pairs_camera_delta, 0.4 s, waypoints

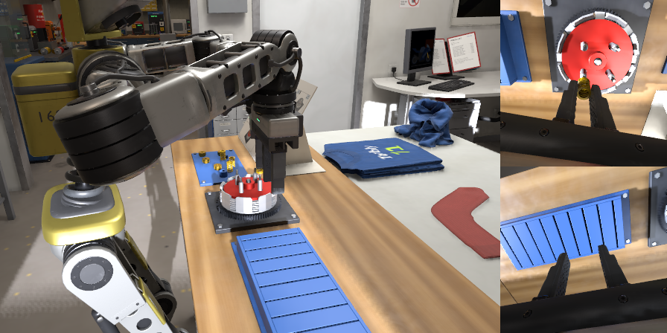R 39 23 653, 2 92 38, -23 -37 90, 40. L 24 -13 917, 1 93 38, -3 -38 93, 18. Base. Camera 468, -2 -93 -37

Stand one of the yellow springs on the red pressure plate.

R: position x=+0 y=+0 z=+0 rotation rx=-0.2 ry=+0.0 rz=+0.0 | L: position x=-1 y=+28 z=+11 grip=-17 | base forward=+0 left=+0 turn_left=+0.0
